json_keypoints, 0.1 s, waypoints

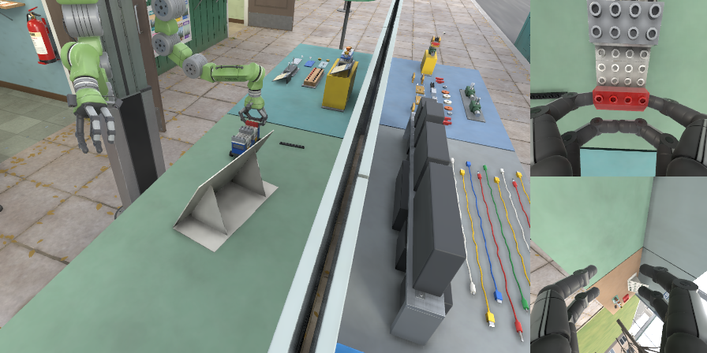R 561 -504 394, 63 -39 -67, 76 13 64, 59, tips 19 -38 147, 18 38 147, -18 37 146, -18 -38 146. L 489 295 96, 3 -2 -100, -96 -27 -2, 56, tips 16 38 131, 18 -34 130, -18 -6 123, -18 7 123. Base. Camera 1347 -862 880, -44 66 -61, 81 58 5
{"right": {"points": [485.2, -457.3, 473.8, 531.0, -509.4, 368.1, 591.1, -499.3, 419.1], "thumb": [18.5, -37.7, 146.6], "index": [18.4, 37.7, 146.5], "middle": [-18.4, 37.4, 146.2], "ring": [-18.4, -37.7, 146.4]}, "left": {"points": [485.6, 297.3, 215.6, 452.4, 285.0, 94.8, 525.5, 305.9, 96.5], "thumb": [16.3, 37.9, 131.2], "index": [18.4, -34.2, 129.6], "middle": [-18.4, -5.7, 122.8], "ring": [-18.4, 6.8, 123.3]}, "base": [0.0, 0.0, 0.000]}

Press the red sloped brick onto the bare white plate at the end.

{"right": {"points": [488.5, -456.4, 474.9, 533.3, -508.1, 368.7, 593.7, -498.4, 418.9], "thumb": [18.5, -37.9, 146.8], "index": [18.4, 38.1, 146.5], "middle": [-18.4, 37.6, 146.3], "ring": [-18.4, -37.3, 146.5]}, "left": {"points": [487.3, 295.5, 213.0, 459.3, 286.6, 92.6, 519.3, 303.1, 93.5], "thumb": [18.4, 8.6, 119.1], "index": [18.4, 4.4, 110.9], "middle": [-18.4, 1.3, 119.2], "ring": [-18.4, -1.1, 117.3]}, "base": [0.1, 0.1, 0.000]}
